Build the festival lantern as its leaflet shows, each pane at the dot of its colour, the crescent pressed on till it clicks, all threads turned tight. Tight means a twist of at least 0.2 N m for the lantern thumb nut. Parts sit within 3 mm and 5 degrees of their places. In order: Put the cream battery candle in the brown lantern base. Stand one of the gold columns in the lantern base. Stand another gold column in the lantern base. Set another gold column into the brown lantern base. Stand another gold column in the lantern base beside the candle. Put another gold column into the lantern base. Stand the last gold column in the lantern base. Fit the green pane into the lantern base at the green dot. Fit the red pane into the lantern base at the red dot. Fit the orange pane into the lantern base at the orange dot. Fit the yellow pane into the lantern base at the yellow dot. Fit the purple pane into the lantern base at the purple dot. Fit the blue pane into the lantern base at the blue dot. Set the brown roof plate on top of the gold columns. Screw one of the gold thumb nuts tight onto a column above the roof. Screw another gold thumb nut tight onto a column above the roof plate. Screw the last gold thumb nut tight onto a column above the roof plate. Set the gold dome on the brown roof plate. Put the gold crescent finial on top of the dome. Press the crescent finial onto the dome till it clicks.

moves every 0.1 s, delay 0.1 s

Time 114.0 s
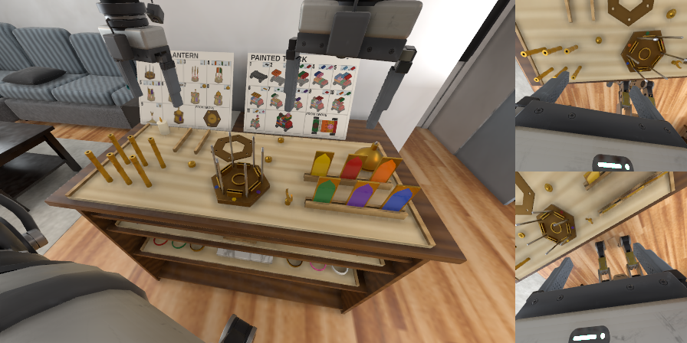C543 R527533313500600500591500458110e578493264 L445541349500600500591500458110e401493292 E525543

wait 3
L499499501502499500500
L498498502503498500500
L497497503503498500500
L497497504504498499500e497499495
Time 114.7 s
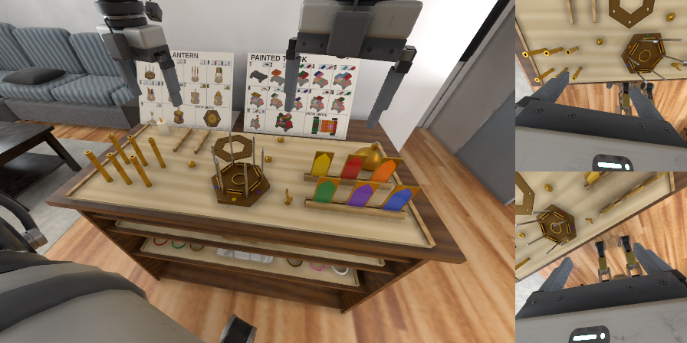C543 R527533313500600500591500458110e578493265 L445541349500600503591501459110e400493291 E525543

L497497504505497499500e496498493
L496496504507496499500e495499493
L495495506508496499500e494500492
L495494506508496499500e494501492
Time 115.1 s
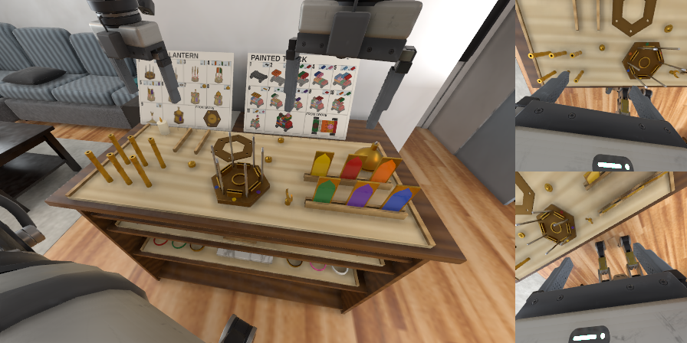C543 R527533313500600500591500458110e578493265 L443540351501600509593503463110e398493289 E525543

L495493506508496498500e494502491
L494492507509495498500e493502490
L495491508511495498500e492502489
L495490508512495497500e491503488
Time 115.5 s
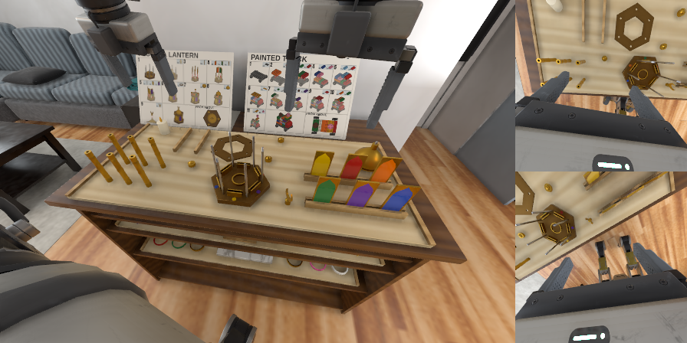C543 R527533313500600500591500458110e578493264 L441536354502597523595505470110e396493285 E525543

L495490507512495496500e491504488
L496489508512495495500e491505488
L497488508513495495500e491507488
L498486508514496495500e491508488
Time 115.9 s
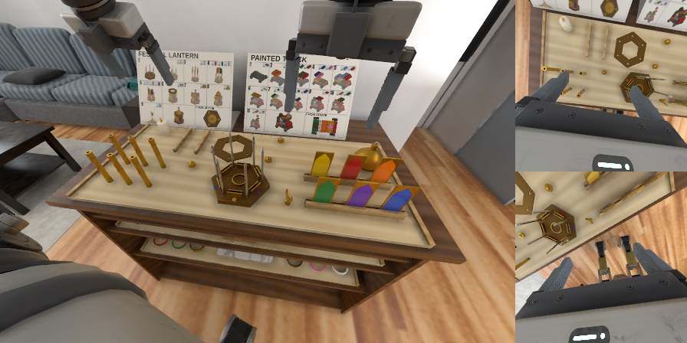C543 R527533313500600500591500458110e578493265 L439533357505592539597504478110e392495279 E525543

L500483509515499494500e490510488
L504480511518505495500e490512489
L509476514522511498500e490515491
L514469515526517501500e490518493
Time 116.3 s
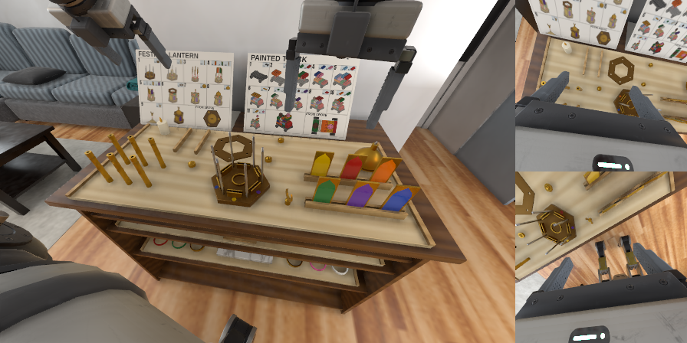C543 R527533313500600500591500458110e578493265 L439524362512578562598501479110e387500274 E525543

L519462514531522505500e491521496
L524455511536524509500e492522498
L527451507540523513500
L528453504542521515500
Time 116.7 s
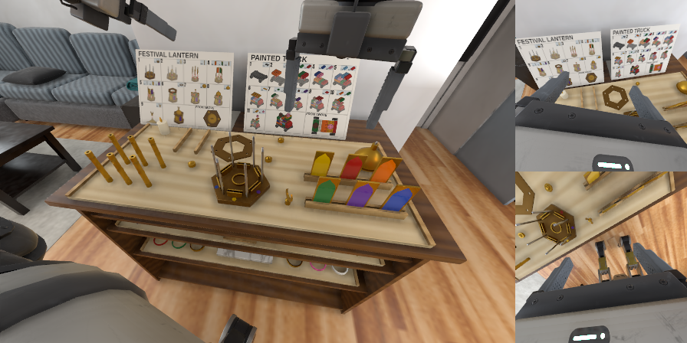C543 R527533313500600500591500458110e578493265 L447508368532544584586523455110e383508272 E525543

L529463502541519516500
L531476502538518515500
L533488502535517514500e502519517
L536498501534517513500e505525524
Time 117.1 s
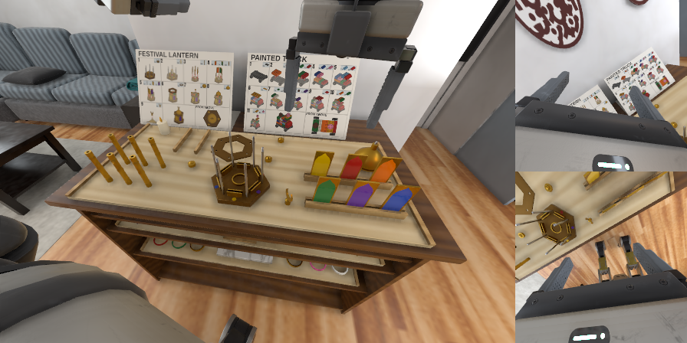C543 R527533313500600500591500458110e578493265 L460491369553501585561569461110e382515275 E525543

L538505498534517512500e508526527
L539510493534517510500
L540514486535516508500
L540518478537515506500e514524526
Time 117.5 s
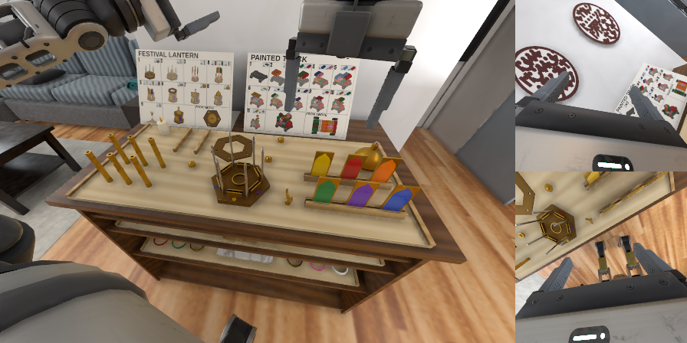C543 R527533313501600500591500458110e578493264 L477493368575473561539592492110e386526286 E525543

L539518468539515504500e516521524
L537513456542515502500e516516522
L532506443546515502500e515508519
L522497437546514502500e510499513
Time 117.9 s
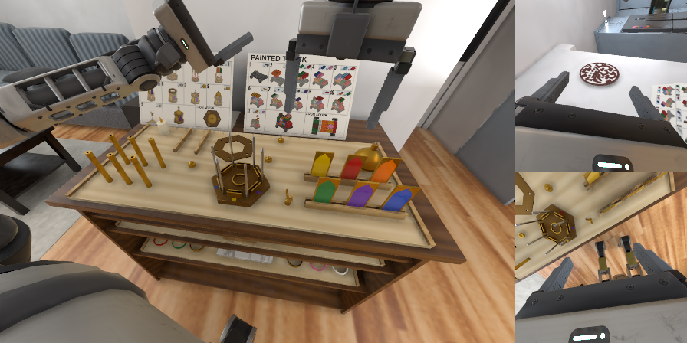C543 R527533313501600500591500458110e578493264 L494500354587455520536585538110e393536297 E525543

L512494439543512502500e506492508
L505497444540511502500e503489505
L501503448537511502500e501488503
L498508453536511503500e501489503
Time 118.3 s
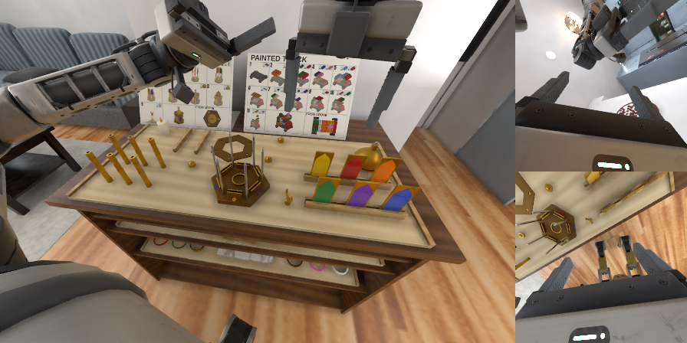C543 R527533313500600500591500458110e578493265 L501499328588460473545546577110e396533301 E525543

Re500500500 L495513457535512503500e501488501
L492518461534512502500e501487499
L489521466532512502500e500489499
L487524472531513504500e500490499
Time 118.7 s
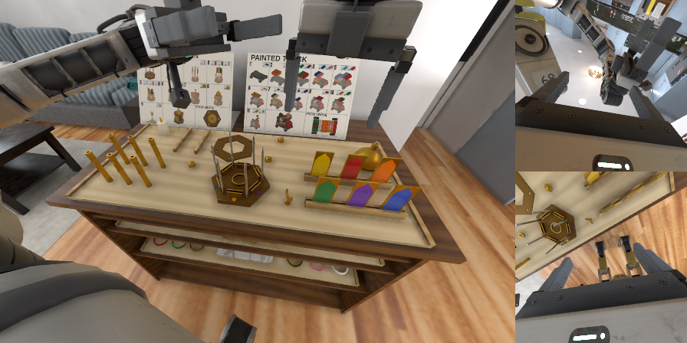C543 R527533313500600500591500458110e578493265 L499505308581487443558504581110e396528301 E525543

L485528477530513505500e502489500
L485534483531514507500e501488500
L486541491531513511500e503488502
L489544500529511513500e506490505
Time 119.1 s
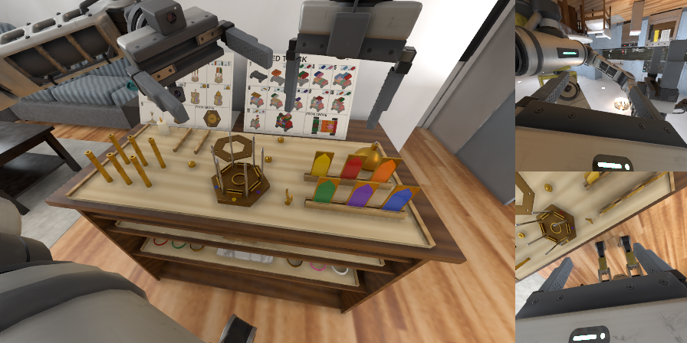C543 R527533313500600500591500458110e578493265 L493518298568524430574474562110e396523301 E525543

L490542508527509514500e507491506
L491538513524507514500e509490507
L490534516522506514500e508490506
L489529519521506513500e507491505
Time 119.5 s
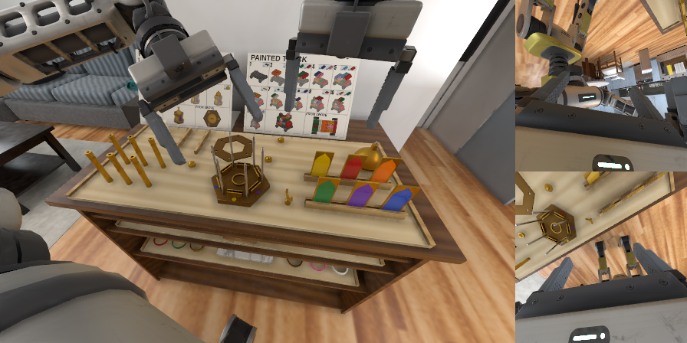C543 R527533313500600500591500458110e578493265 L488536300548564440587470538110e398519303 E525543

L489525520520505512500
L489521521519505512500
L489516521518504512500
L490512521517504510500
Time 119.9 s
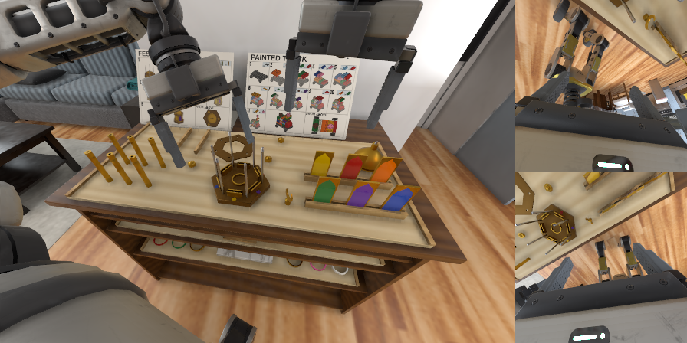C543 R527533313500600500591500458110e578493265 L483548309529587460595478522110e402516305 E525543

L490510521515503509500e505492502
L490507519513503509500e504490501
L491504517512502508500
L492503516511502507500
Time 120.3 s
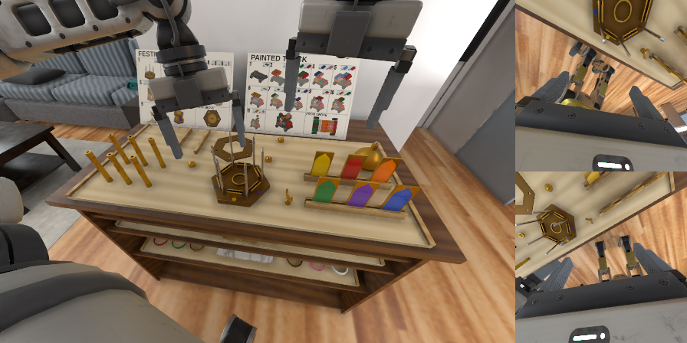C543 R527533313501600500591500458110e578493265 L478552318514597480598489513110e404512306 E525543

L493502514509502506500
L495501512508502505500
L496500509506501504500
L496500507505500503500
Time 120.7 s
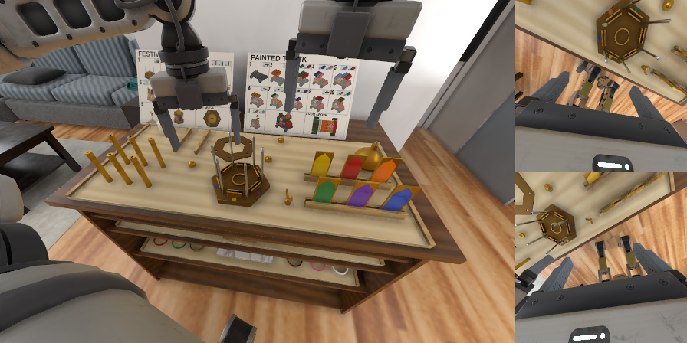C543 R527533313501600500591500458110e578493265 L475553325504600495600497509110e405511307 E525543

L497500505504500502500
L499500503
L500500501500500501500
hold
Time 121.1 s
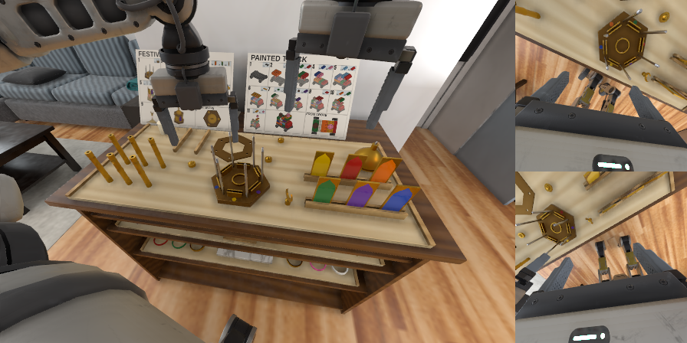C543 R527533313500600500591500458110e578493265 L474553327501600500600499509110e405511307 E525543

hold
B500500502
B500500506
B500500513
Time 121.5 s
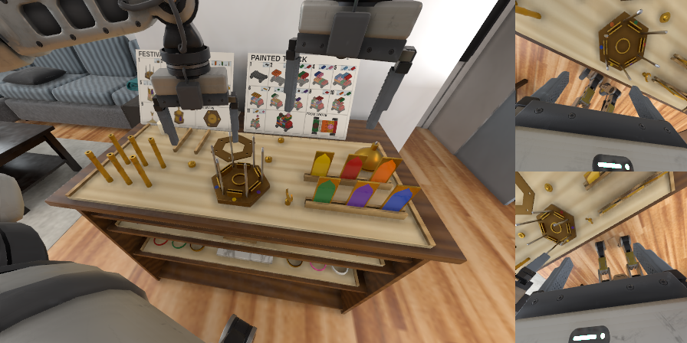C543 R527533313500600500591500458110e578493265 L474553327500600500600500509110e406510307 E525543

B500500521
B500500528
R499500500 L499500500 B500500534
B500500540
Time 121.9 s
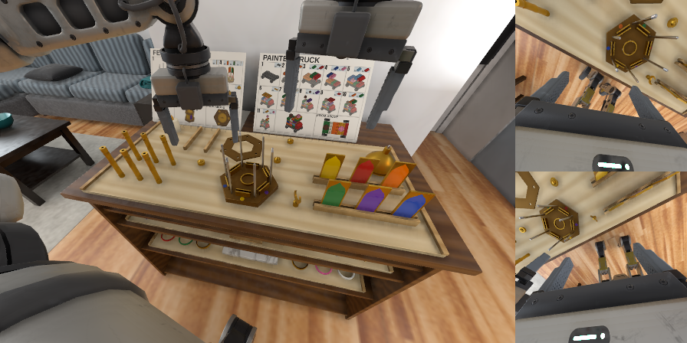C543 R527533313500600500591500458110e578493265 L474553327500600500600500509110e406510307 E525543

B500500547
B500500553
B500500558
B500500562
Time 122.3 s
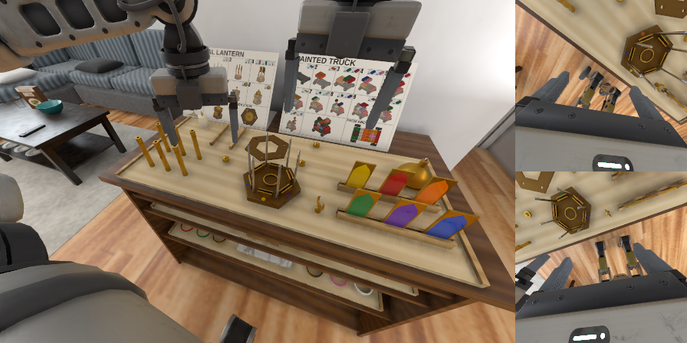C543 R527533313500600500591500458110e578493265 L474553327500600500600500509110e406510307 E525543

L499500500 B500500566
R499500500 B500500570
B500500574
B500500577
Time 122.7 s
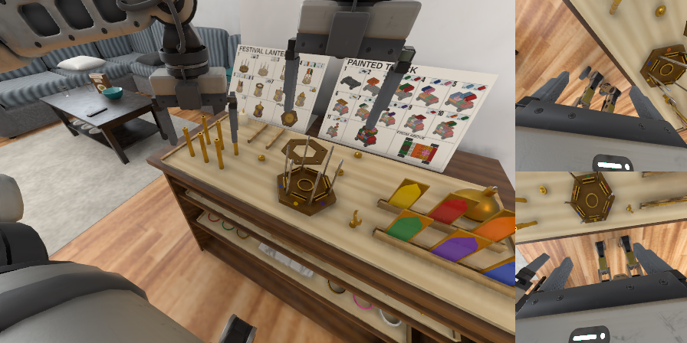C543 R527533313501600500591499458110e578493265 L474553327500600500600500509110e405511307 E525543

B500500580
B500500581
B500500582
B500500582
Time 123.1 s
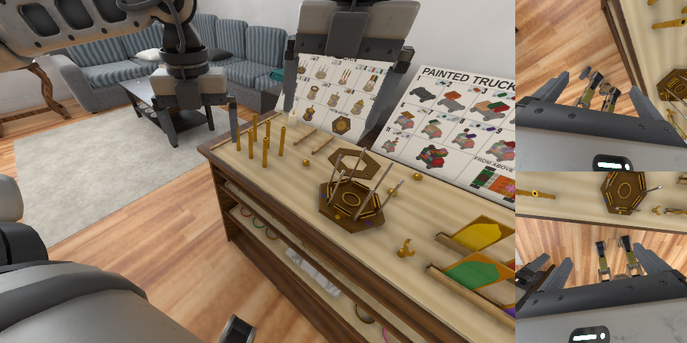C543 R527533313501600500591499458110e578493265 L474553327500600500600500509110e405511307 E525543

B500500582
B500500581
B500500580
B500500577
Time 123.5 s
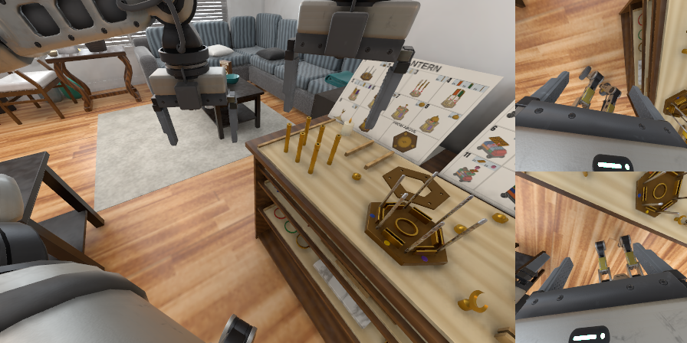C543 R527533313501600500591499458110e578493265 L474553327500600500600500509110e405511307 E525543

B500500575
B500500572
B500500568
B500500564
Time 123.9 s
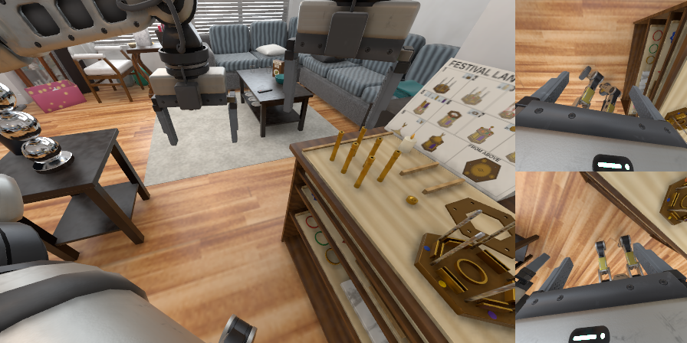C543 R527533313501600500591499458110e578493265 L474553327500600500600500509110e405511307 E525543

B500500559
B500500554
R501500500 B500500548
L501500500 B500500543
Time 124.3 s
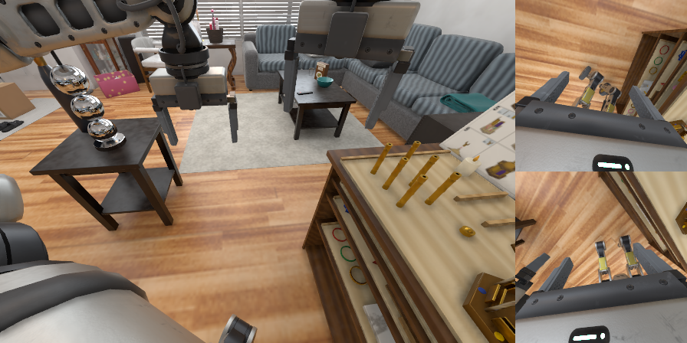C543 R527533313501600500591499458110e577493266 L474553327500600500600500509110e404511305 E525543

B500500536
B500500530
B500500523
B500500516
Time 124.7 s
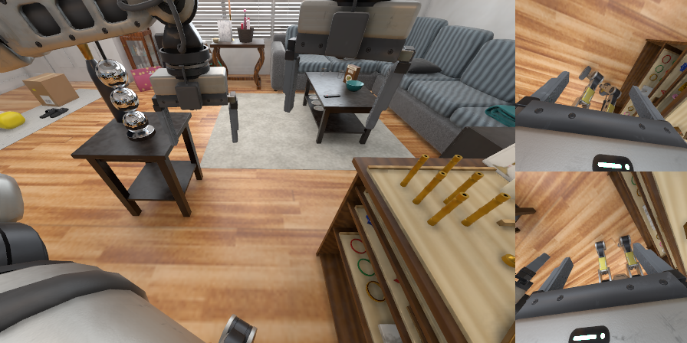C543 R527533313501600500591499458110e578493265 L474553327500600500600500509110e405511306 E525543

R501500500 L501500500 B500500509
B503500503
B513500500
B528500499
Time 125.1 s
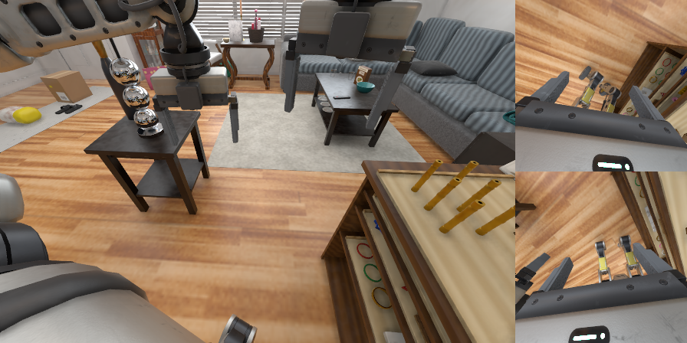C543 R527533313501600500591499458110e579493265 L474553327500600500600500509110e406510308 E525543

B542500500
B550500500
B550500500
B544500500
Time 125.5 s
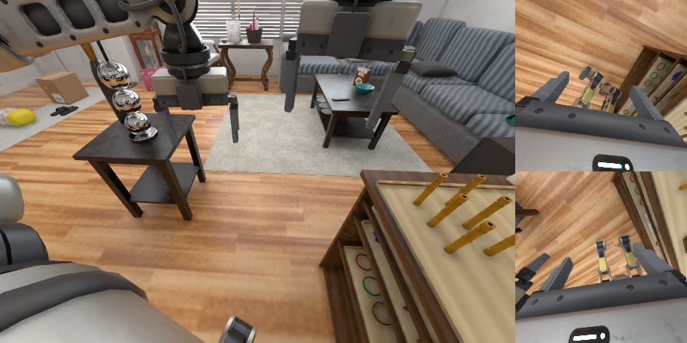C543 R527533313501600500591500458110e578493264 L474553327500600500600500509110e406510307 E525543

B532500500
B515500500
B502500498
B498500492
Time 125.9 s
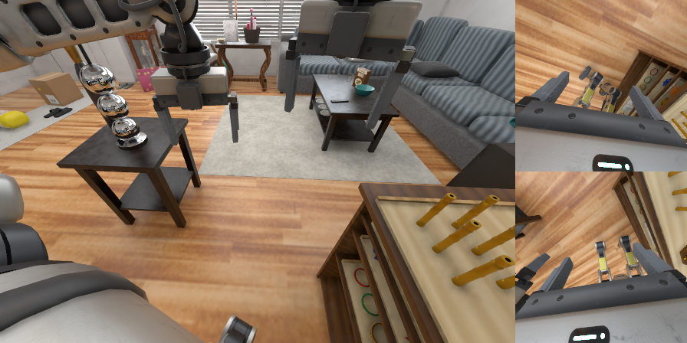C543 R527533313500600500591500458110e578493264 L474554327500600499600500509110e406510307 E525544

B498500484
B500500477
R501500500 L501500500 B500500470
B500500463
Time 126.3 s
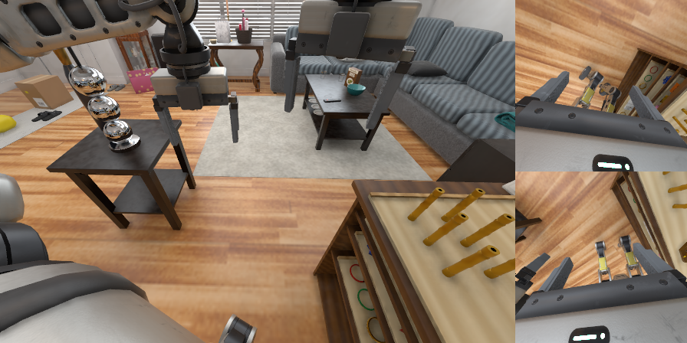C543 R527533313501600500591499458110e579493264 L474553327500600500600500509110e407510308 E525543

L501500500500501500500 B500500457
B501500451
R501500500 B501500445
B500500439
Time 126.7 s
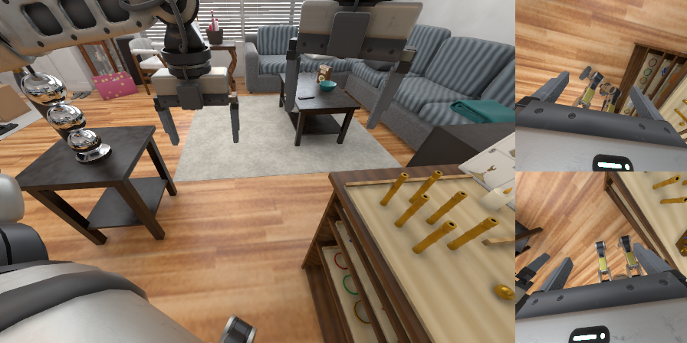C543 R527533313501600500591500458110e578493265 L474553327500600500600500508110e406510308 E525543

B500500434
R500500499 B500500431
B500500427
L501500500 B500500424
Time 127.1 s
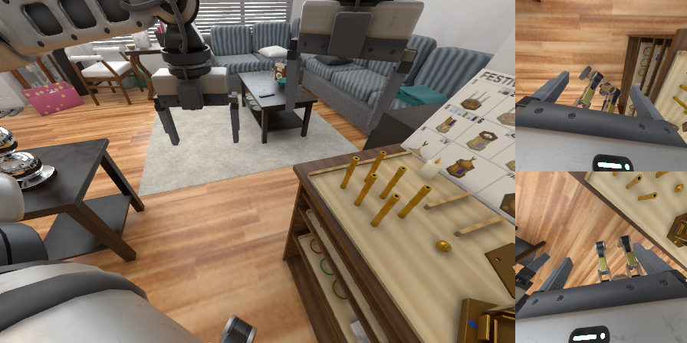C543 R528533313500600500591500458110e579493264 L474553327500600500600500508110e406510308 E525543

L501499500 B500500421
B500500420
B500500419
B500500418
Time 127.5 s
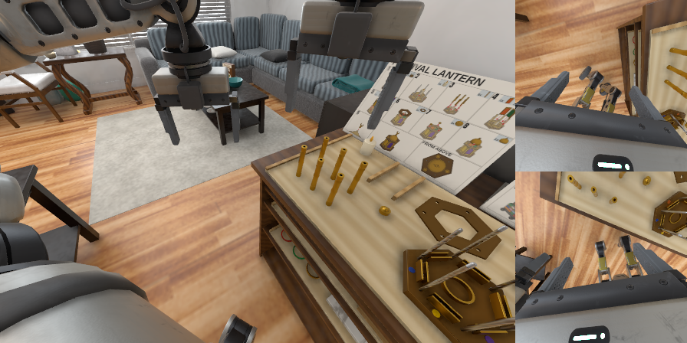C543 R528533313500600500591500458110e579493264 L475553327500600500600500508110e406510308 E525543

B500500418
B500500420
B500500421
B500500423
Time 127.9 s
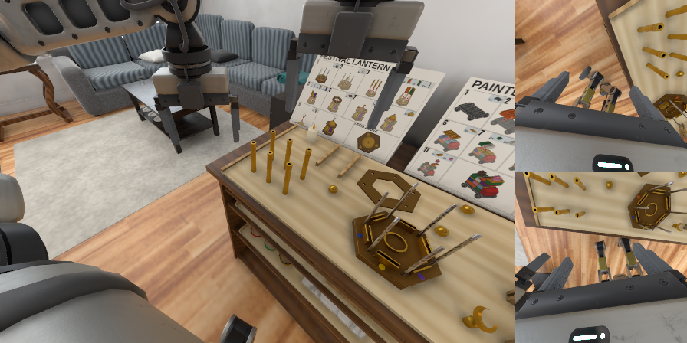C543 R528533313500600500591500458110e579493264 L475553327500600500600500508110e406510308 E525543

B500500426
B500500430
B500500434
B500500439
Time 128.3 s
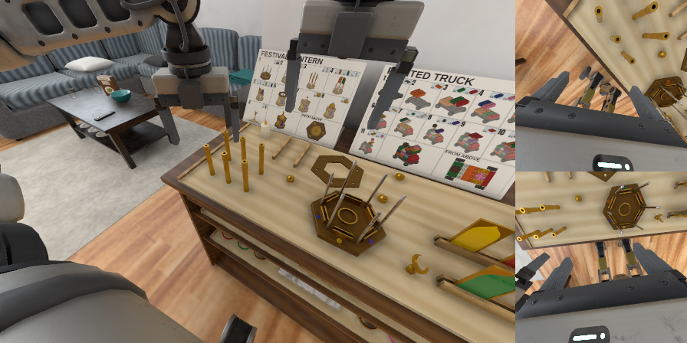C543 R528533313500600500591500458110e579493264 L475553327500600500600500508110e406510308 E525543

B500500444
L499500500 B500500449
B500500455
B500500461
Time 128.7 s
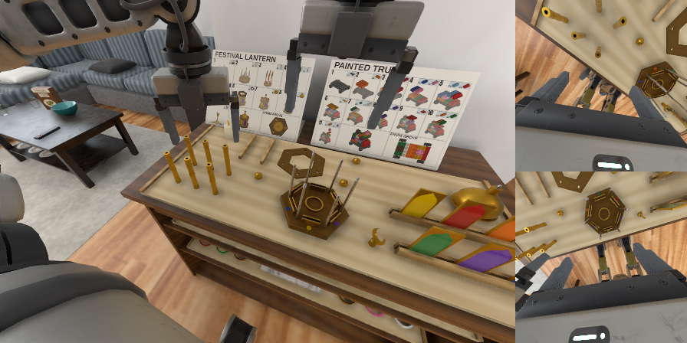C543 R528533313500600500591500458110e579493264 L475553327500600500600500508110e406510308 E525543

R499500500 B500500468
B500500476
B500500483
R499500501 L499500500 B500500490
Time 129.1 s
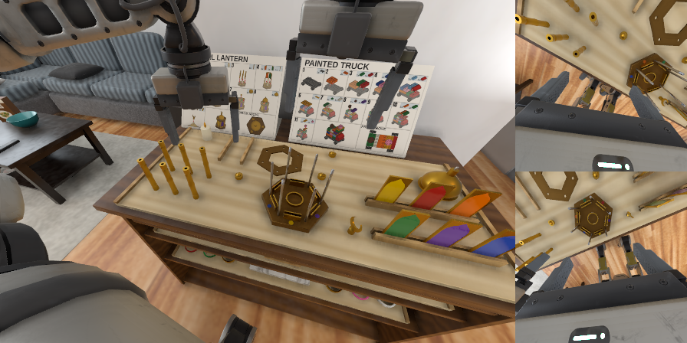C543 R527533313500600500591500458110e578493264 L474553327500600500600500508110e406510308 E525543

hold
hold
hold
hold
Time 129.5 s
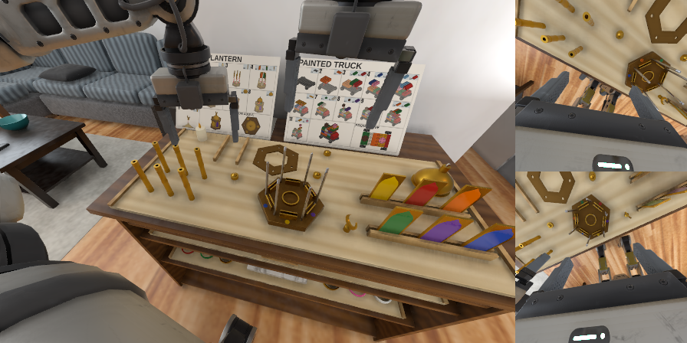C543 R527533313500600500591500458110e578493265 L474553327500600500600500508110e406510307 E525543

hold
E489502
E469505
E450509
E447509
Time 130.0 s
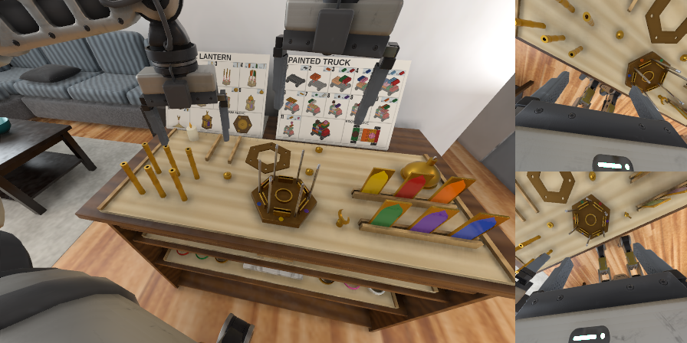C543 R523533314500600500592500462110e576493268 L470553326500600500599500513110e402510303 E523544

E463507
hold
hold
hold
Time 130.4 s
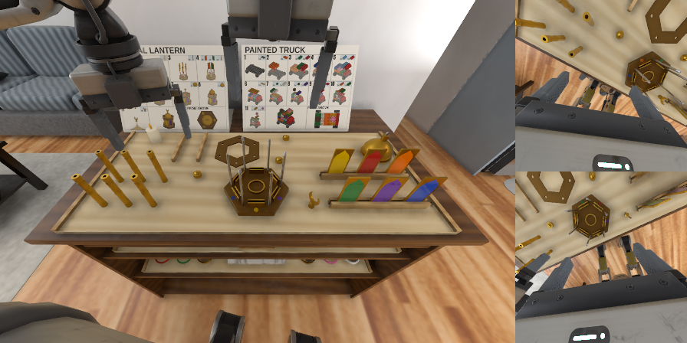C545 R507532317500600500598500479110e567492282 L452552319500600500595500531110e390509284 E512546

hold
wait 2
R511505496500502500500 L488504507501500500496
R524511491500504500500 L476508514501499501489
R535516487500505500500 L466512520502499501500
